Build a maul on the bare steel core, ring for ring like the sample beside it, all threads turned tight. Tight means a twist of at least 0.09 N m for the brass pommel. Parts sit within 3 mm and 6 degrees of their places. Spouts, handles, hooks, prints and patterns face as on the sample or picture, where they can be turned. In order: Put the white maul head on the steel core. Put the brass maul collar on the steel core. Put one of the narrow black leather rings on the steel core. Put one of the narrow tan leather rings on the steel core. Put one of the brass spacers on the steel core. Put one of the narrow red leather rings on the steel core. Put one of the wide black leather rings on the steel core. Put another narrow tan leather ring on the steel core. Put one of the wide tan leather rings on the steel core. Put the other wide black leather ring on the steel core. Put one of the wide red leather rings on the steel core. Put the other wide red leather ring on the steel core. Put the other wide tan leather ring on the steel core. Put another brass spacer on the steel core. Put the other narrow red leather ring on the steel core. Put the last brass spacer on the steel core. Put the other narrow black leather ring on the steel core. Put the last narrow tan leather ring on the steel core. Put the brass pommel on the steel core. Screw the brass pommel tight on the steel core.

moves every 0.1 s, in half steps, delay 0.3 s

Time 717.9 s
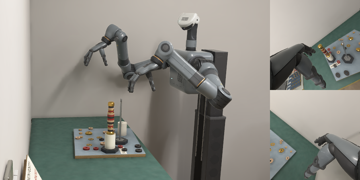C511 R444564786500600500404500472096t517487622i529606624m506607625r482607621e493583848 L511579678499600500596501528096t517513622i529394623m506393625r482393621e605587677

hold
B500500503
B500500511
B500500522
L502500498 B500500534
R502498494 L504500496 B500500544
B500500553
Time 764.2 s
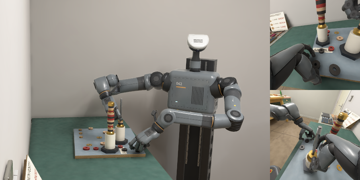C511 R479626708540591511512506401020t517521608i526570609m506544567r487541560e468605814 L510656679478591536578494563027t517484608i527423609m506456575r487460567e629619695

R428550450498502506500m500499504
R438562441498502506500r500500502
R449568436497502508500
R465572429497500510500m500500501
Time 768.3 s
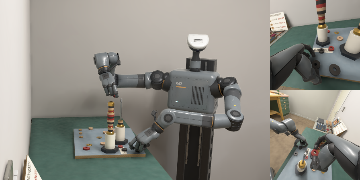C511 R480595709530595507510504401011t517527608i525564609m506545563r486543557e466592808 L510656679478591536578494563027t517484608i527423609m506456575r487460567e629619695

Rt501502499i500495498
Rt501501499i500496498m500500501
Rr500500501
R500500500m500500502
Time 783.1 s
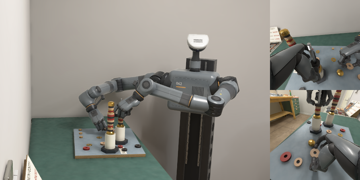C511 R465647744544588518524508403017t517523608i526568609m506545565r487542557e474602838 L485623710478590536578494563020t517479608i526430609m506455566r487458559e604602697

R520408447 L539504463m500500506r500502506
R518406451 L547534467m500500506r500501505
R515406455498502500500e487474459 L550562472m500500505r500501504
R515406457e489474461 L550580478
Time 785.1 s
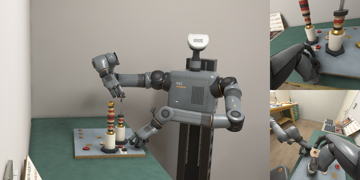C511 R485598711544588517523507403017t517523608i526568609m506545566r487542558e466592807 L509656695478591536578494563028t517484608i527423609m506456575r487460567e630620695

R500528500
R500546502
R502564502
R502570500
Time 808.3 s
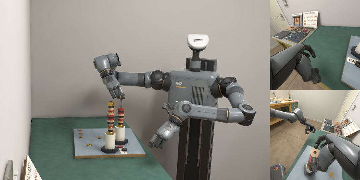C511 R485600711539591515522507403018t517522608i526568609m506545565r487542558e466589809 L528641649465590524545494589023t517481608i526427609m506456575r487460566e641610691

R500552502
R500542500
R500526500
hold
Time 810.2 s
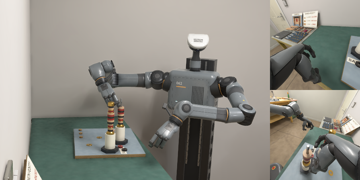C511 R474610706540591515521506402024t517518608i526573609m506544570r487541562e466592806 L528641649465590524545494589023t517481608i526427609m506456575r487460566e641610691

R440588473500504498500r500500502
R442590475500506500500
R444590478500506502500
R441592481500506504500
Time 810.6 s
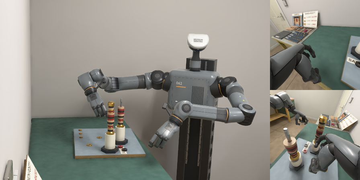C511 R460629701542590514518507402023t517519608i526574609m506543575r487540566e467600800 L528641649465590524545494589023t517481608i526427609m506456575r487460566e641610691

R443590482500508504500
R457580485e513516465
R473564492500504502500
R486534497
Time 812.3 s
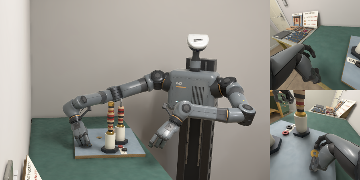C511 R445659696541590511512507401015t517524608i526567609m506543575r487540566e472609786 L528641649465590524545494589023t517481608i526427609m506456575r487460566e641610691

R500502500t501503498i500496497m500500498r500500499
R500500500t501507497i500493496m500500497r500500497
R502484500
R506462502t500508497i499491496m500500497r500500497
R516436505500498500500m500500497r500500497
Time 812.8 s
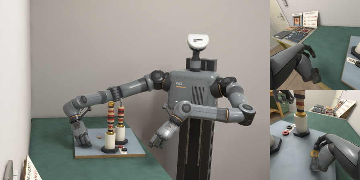C511 R445659696541590511512507401013t517525608i526565609m506543573r487540565e472609786 L528641649465590524545494589023t517481608i526427609m506456575r487460566e641610691

R525418510500496498500t501505498i499493497m500500497
R535408513500494498500t502504498m500500497r500500497
R541406515500494498500t502505498m500500497r500500497
R543406515500494498500i499492496m500500497e488464529
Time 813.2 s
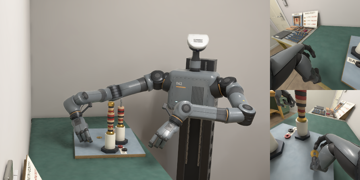C511 R448649697541591512513507401013t516525608i526565610m506544570r487540562e470606791 L528641649465590524545494589023t517481608i526427609m506456575r487460566e641610691

R545406515t501507497i499491496m500500497r500501498
R547406518500496498500r500501498
R547408520m500501498
R547410520500498500500r500501499
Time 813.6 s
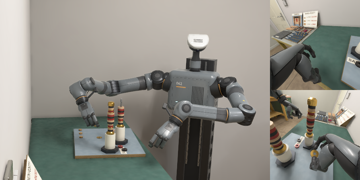C511 R457629700541590514517507402013t517525608i526565609m506544566r487540559e467599797 L528641649465590524545494589023t517481608i526427609m506456575r487460566e641610691

R551412520500496500500
R558416525500496500500
R562424525e496466526
R562446525500496500500
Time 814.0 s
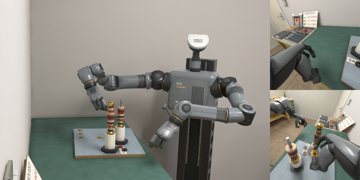C511 R469606705540590514520507402013t517525608i526565610m506545564r487542557e466592802 L528641649465590524545494589023t517481608i526427609m506456575r487460566e641610691

R558470523
R539500515
R518520505500498500500
R506518500t501506497i499492496r500501499
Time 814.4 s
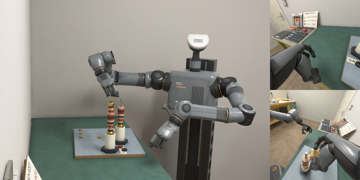C511 R482594710539591515522507403013t517525608i526565610m506545564r487542557e466586807 L528640649465590524545494589023t517481608i526427609m506456575r487460566e641610691

R502506500t501504498i500494497
Rt501503498i500495498r500500501
Rm500500501
hold
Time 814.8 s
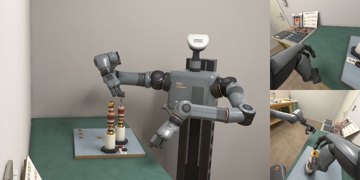C511 R485597711539591515523507403013t517525608i526565610m506545564r486543556e466587809 L528641649465590524545494589023t517481608i526427609m506456575r487460566e641610691

R498504500
R500508498
R500514498
R500516500
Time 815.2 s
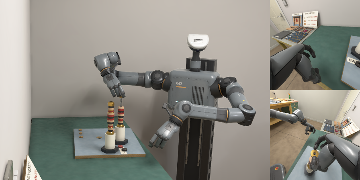C511 R485597711539591515523507403013t517525608i526565610m506545565r487542558e466587809 L528641649465590524545494589023t517481608i526427609m506456575r487460566e641610691

R500518500
R500520500
R502532502
R502540502
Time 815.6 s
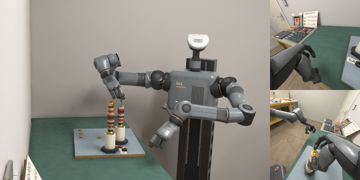C511 R485601710539591515522507403013t517525608i526565610m506545565r487542558e466588809 L528641649465590524545494589023t517481608i526427609m506456575r487460566e641610691

R500534500
R500522500
hold
R500502500
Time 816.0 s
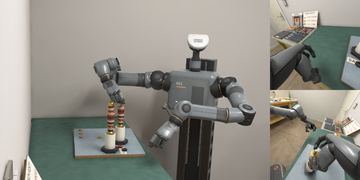C511 R485608710539591515523507403013t517525608i526565610m506545565r487542558e466590811 L528641649465590524545494589023t517481608i526427609m506456575r487460566e641610691

hold
hold
Rt500502499i499496498m500500501r500500501
R500502500t500501500i500499500r500500501
R502500500t500499500i500501500m500500499r500500499
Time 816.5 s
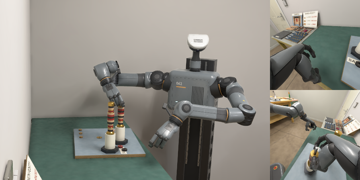C511 R485610710539591515522507403013t517525608i526565610m506545565r487542558e466591812 L528641649465590524545494589023t517481608i526427609m506456575r487460566e641610691

R500496500t500498500i500502500m500500499r500500499
R486486495500506500500t500497500i500503500
R473478488502512502500t500494500i501507500m500499504r500499503
R465476483506522506500t500496499i501507499m500499507r500498506
R463480481507530509500i500505499m500499507r500498507
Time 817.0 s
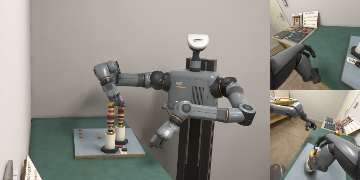C511 R484608710539591515521507402016t517523608i526567610m506545565r487542557e466590811 L528641649465590524545494589023t517481608i526427609m506456575r487460566e641610691

R467486483507534509500m500500506r500499505
R477494486507536509500r500500504
R483502489507536511500
R485506491507534511500m500500501
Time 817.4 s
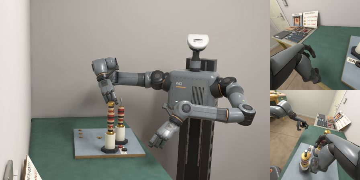C511 R476604706538592511500512401022t517519607i526573609m506543572r487540564e466587809 L528641649465590524545494589023t517481608i526427609m506456575r487460566e641610691

R487508491507534511500
R487508489507534509500m500500501
R487512489507534509500
R487514489507536509500
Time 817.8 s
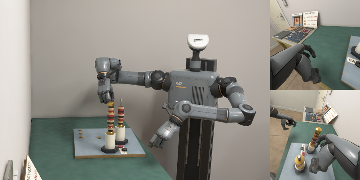C511 R472605704533594507473517405022t517519607i526573609m506543574r487540567e466585810 L528641649465590524545494589023t517481608i526427609m506456575r487460566e641610691

R487518489507536511500
R487520489507534511500
R487524487507534511500
R487526487505534510500
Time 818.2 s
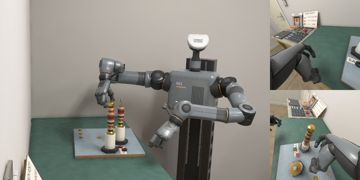C511 R468609701528596504444520419023t517519607i526573609m506543575r487540567e466585807 L528641649465590524545494589023t517481608i526427609m506456575r487460566e641610691

R485530489505534508500
R487532489507534509500
R489532487507536511500
R495532488505536510500e503510466
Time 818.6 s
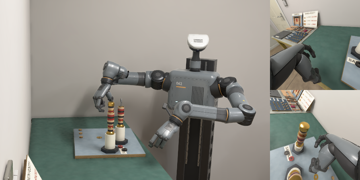C511 R465615698523597502424519438023t517519607i526573609m506543575r487540567e466587802 L528641649465590524545494589023t517481608i526427609m506456575r487460566e641610691

R503528488505534510500
R511524491507534513500
R521518492507534513500
R531516492507534511500
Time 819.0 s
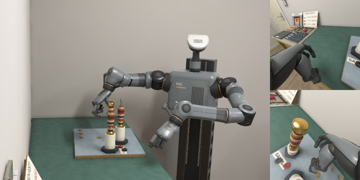C511 R464622695516599502409515461023t517519607i526573609m506543575r487540567e466590795 L528641649465590524545494589023t517481608i526427609m506456575r487460566e641611691

R543512493505534510500e514502451
R551514494507534513500e516488451
R554522496507534513500e518482447
R557536494507534513500e522488446
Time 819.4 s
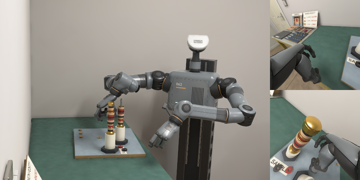C511 R470625694509600503402510484023t517519607i526573609m506543575r487540567e469592784 L528641649465590524545494589023t517481608i526427609m506456575r487460566e641610691

R553560494507530511500e524496448
R545582493505526508500e526504450
R530586496504520506500e521504463
R516578499502512502500e514496477
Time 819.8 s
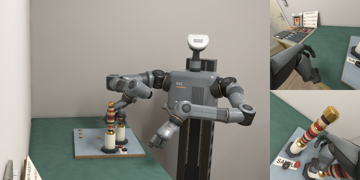C511 R481633693501600507400501509023t517519607i526573609m506543575r487540567e473590772 L528641649465590524545494589023t517481608i526427609m506456575r487460566e641610691

R508570501502508500500e511494481
R504558500e509490485
R502534500500502500500e504490494
R500510502
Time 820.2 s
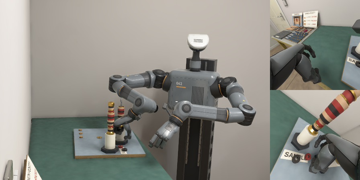C511 R486651692499600510402497520023t517519607i526573609m506543575r487540567e477589765 L528641649465590524545494589023t517481608i526427609m506456575r487460566e641610691

R500500502
hold
R500502500t500503500i500497500
R500512502t500505500i499495500
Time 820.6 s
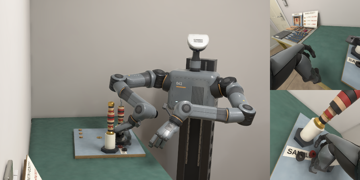C511 R486655692499600510402497521023t517519607i526573609m506543575r487540567e478588764 L528641649465590524545494589023t517481608i526427609m506456575r487460566e641610691

R500520504
R500518504i499495500
Ri499495500
R500502502t500501500i499495500
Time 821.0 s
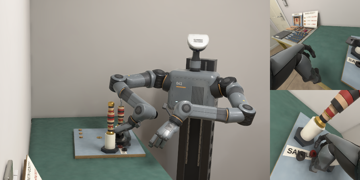C511 R486658693499600510402497521017t517523607i526569609m506543575r487540567e478589764 L528641649465590524545494589023t517481608i526427609m506456575r487460566e641610691

Rt500502500i500495500
Rt500499500i500499500
Rt501502499i500498498m500500499r500500499
Rt501505498i500495497m500500497r500500497
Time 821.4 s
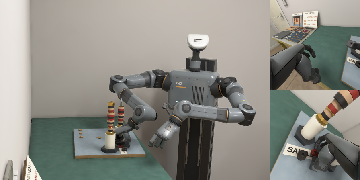C511 R486659693499600510402497521013t517525608i526564609m506543575r487540567e478590765 L528641649465590524545494589023t517481608i526427609m506456575r487460566e641610691

R500498500t501507498i500494497
R500480500m500500497r500500497
R498458500t500506498i499492497m500500497r500500497
R496440500498498500500t501506498m500500497r500500497e496452504 Le500500500
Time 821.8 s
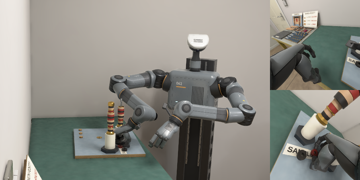C511 R486659693499600510402497521011t517526607i526564608m506544573r487540564e478590765 L528641649465590524545494589023t517481608i526427609m506456575r487460566e641610691

R492428499m500500497r500500497e500424504
R482414499500496498500e497428514
R472404500500494498500m500500497r500501497e492444525
R460402503498492496500e487452537
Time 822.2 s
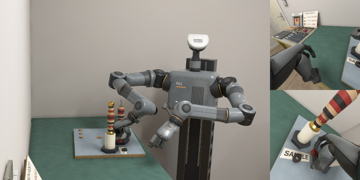C511 R484645693499600509402497520010t517527607i526564609m506544569r487540560e477580766 L528641649465590524545494589023t517481608i526427609m506456575r487460566e641610691

R453406510496490496500e485460545
R464408521496488498500m500500497r500501498e484462553
R483406533496486500500
R503402536498484500500
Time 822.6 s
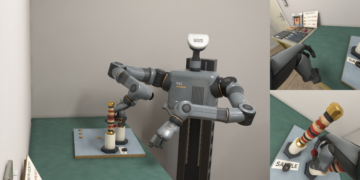C511 R477626694501600507401500514010t517527607i526564609m506544566r487541558e474569774 L528641649465590524545494589023t517481608i526427609m506456575r487460566e641610691

R515402537500484502500m500501499r500501500e498458546
R519410538502484502500e505450542
R521424542504484502500e505460540
R526452556506486504500
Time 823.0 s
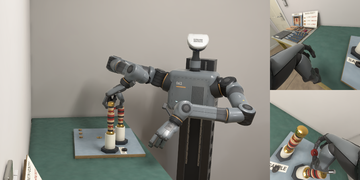C511 R477603702500600505400500501010t517527607i526564609m506544563r486543557e473561785 L528641649465590524546494589023t517481608i526427609m506456575r487460566e641610691

R527480564506490504500
R518504550504492502500
R510522527
R505520510502498500500
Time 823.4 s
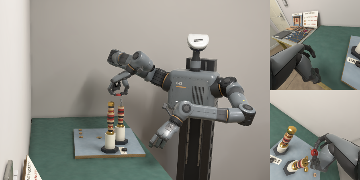C511 R482594713496600508400497492010t517527607i526564609m506545563r486543557e473555795 L528641649465590524545494589023t517481608i526427609m506456575r487460566e641610691

hold
hold
hold
R505500486 L472510526t500499500
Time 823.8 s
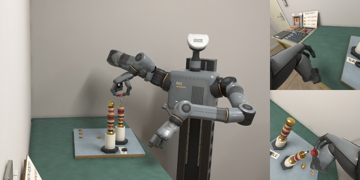C511 R483597717496600509401497489010t517527607i526564609m506545563r486543557e472556798 L528641649465590524545494589023t517481608i526427609m506456575r487460566e641610691

R508502473 L442520550
R506504474 L425526562502500502500
R503504486 L421526564504500504500
R502504496 L421526566
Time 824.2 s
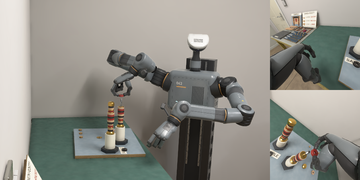C511 R484597714496600509401497490010t517527607i526564609m506545563r486543557e472556795 L522643654465590524546494589023t517481608i526427609m506456575r487460566e637612691

R502504502 L423524568502500504500e439512515
R500508502 L425524566502500504500
R500514500496500500500 L429524563502500504500
R500520500484500495500 L446530548
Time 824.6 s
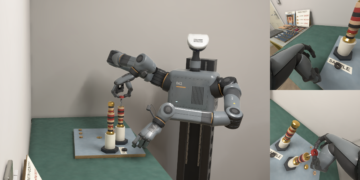C511 R485598712496600509401497490010t517527607i526564609m506545563r486543557e473556793 L505648669463589526546493589022t517480608i526427609m506456575r487460566e624616695

R500522502473500490500 L466532529
R500530504475500492500 L485520515
R502536502482500495500
R502532498490500497500
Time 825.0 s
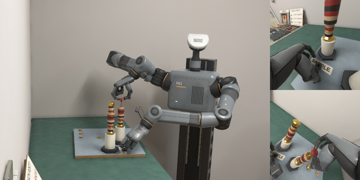C511 R484602712499600498401499490010t517527607i526564609m506545563r486543557e471558798 L493655679461588527546493588022t517480608i526427609m506456575r487460566e614619699

R500522498
hold
hold
hold
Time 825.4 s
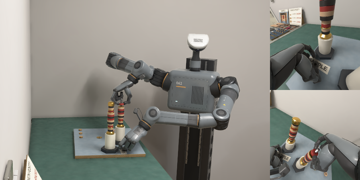C511 R485609711501599489401500490010t517527607i526564609m506545563r486543557e470560802 L492656680461588527546493589022t517480608i526427609m506456575r487460566e613619700

R502502500t501503499i500496498 L500500500
Rt499500500i500499500
R500500500t500499500i500501500
R498496502t500498500i500501500
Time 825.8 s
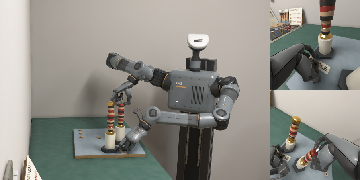C511 R485609712501599489400500490010t517527607i526564609m506545563r486543557e470561802 L492656680461588527546493589022t517480608i526427609m506456575r487460566e613620700

R493486514500496498500t500497500i500502499
R486474527500490498500t500497500i500503500
R473466536500480496500t501493500i501508500m500499504r500499504
R461466535501470492500t501495500i501506500m500499507r500499505
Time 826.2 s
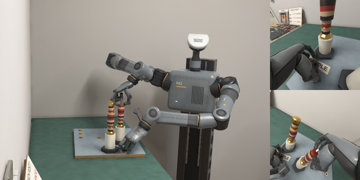C511 R484608712502599489401501489014t516525607i526566609m506545563r486543557e470560804 L492656680461588527546493589022t517480608i526427609m506456575r487460566e613619700

R456478523501466488500m500498508r500499505
R457492509501464488500m500500506r500499505
R458502499501464490500m500501505r500499504
R460508495501464490500m500501503r500499504
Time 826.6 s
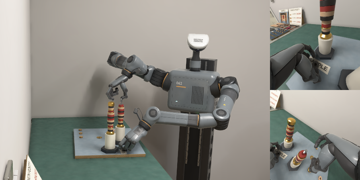C511 R477602719510599491405506469022t517519607i526573609m506543570r487542561e472560820 L492655680461588527546493589022t517480608i526427609m506456575r487460566e613619700

R462514495499464490500
R464520499499464490500m500500501
R466524503499464490500
R467526506497464490500
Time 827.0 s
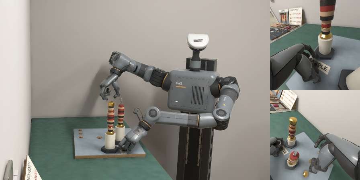C511 R468603719519598495418513445023t517519607i526573609m506544574r487541566e474561827 L492656680461588527546493589022t517480608i526427609m506456575r487460566e613619700

R471530508497464492500
R473536510497464492500
R477540510497464492500
R481542509497462492500
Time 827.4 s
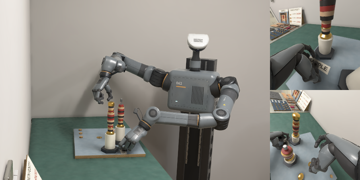C511 R462609720527596500437518424023t517519607i526573609m506544575r487541566e474562830 L492656680461588527546493589022t517480608i526427609m506456575r487460566e613619700

R487546507499462492500
R492546505499464492500
R496548504497464490500
R498550504497462490500
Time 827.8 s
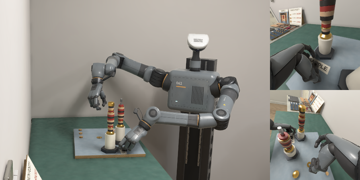C511 R458618722532594507462519409023t517519607i526573609m506544575r487541566e474563828 L492656680461588527546493589022t517480608i526427609m506456575r487460566e613619700

R498550504497462492500
R498550504497464492500
R500548504497464492500e489508459
R500548506497462492500e491508457
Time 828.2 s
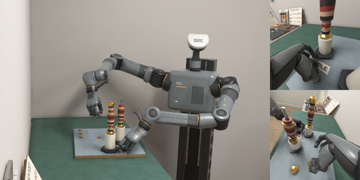C511 R457629723536592514491519402023t517519607i526573609m506544575r487541566e471565822 L492656680461588527546493589022t517480608i526427609m506456575r487460566e613619700

R497546508495464492500
R497550510495464490500
R497550510495464490500
R497552510495464490500
